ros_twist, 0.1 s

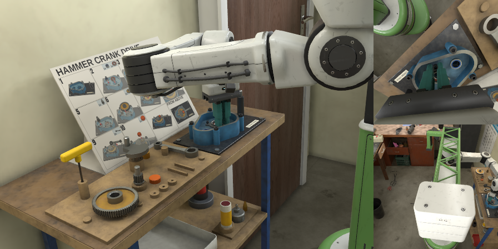R 122 -431 913, 0 0 -100, 92 -40 0, 15. Base. Camera 983 283 1376, -65 -65 -38, -68 73 -7

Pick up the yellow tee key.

twist: {linear: {x: 0.000, y: -0.001, z: 0.044}, angular: {x: 0.00, y: 0.00, z: 0.00}}
gripper: {position: 0.022}
cmd_vel: {linear: {x: 0.000, y: 0.000}, angular: {z: 0.00}}
